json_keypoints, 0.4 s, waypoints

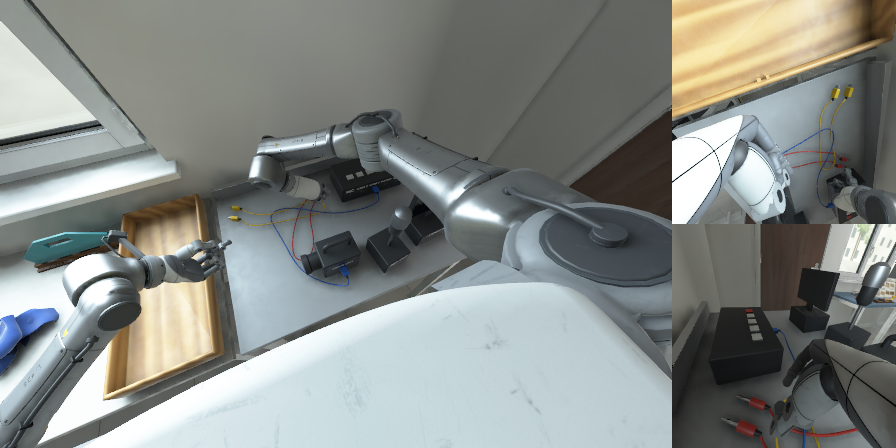R 633 -166 61, 36 -28 -89, -62 -79 0, 12, tips 16 31 122, 18 71 124, 7 47 80, -11 44 71. L 468 134 179, 32 -94 -14, 1 -14 99, 0, tips 23 -48 87, 19 -52 135, 7 -47 80, -11 -43 72. Base. Head -23 58. Camera 119 -25 695, 49 -21 -85, -38 -92 0
{"right": {"points": [589.9, -132.7, 168.1, 642.4, -153.8, 61.1, 622.8, -178.8, 61.1], "thumb": [16.4, 30.9, 122.4], "index": [17.7, 71.2, 123.8], "middle": [6.8, 46.6, 79.7], "ring": [-10.9, 43.6, 71.2]}, "left": {"points": [429.8, 246.7, 195.2, 468.5, 132.8, 188.5, 468.3, 135.7, 168.7], "thumb": [22.5, -48.0, 87.0], "index": [18.5, -51.9, 134.6], "middle": [6.6, -46.9, 80.2], "ring": [-11.2, -43.1, 71.8]}, "base": [0.0, 0.0, 0.000], "head": [-0.394, 1.009]}

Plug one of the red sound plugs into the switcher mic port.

{"right": {"points": [608.8, -149.4, 140.6, 662.1, -171.1, 34.1, 642.5, -196.0, 34.1], "thumb": [16.7, 30.9, 122.3], "index": [18.3, 71.0, 123.4], "middle": [6.8, 46.6, 79.9], "ring": [-10.9, 43.6, 71.3]}, "left": {"points": [429.6, 246.6, 195.5, 468.3, 132.8, 188.7, 468.2, 135.7, 169.0], "thumb": [22.6, -48.8, 87.5], "index": [18.1, -51.6, 134.6], "middle": [6.6, -46.8, 80.2], "ring": [-11.2, -42.8, 72.3]}, "base": [0.1, 0.1, 0.000]}
